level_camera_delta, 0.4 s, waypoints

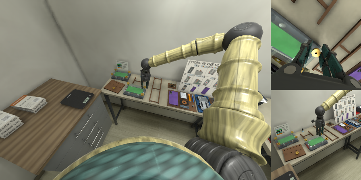R 88 596 630, 1 100 -1, 100 -1 7, 32. Base. Head -19 46. Camera 664, 0 72 69, 100 0 0

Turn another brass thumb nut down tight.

R505499471500500501499 B500500500 E501500
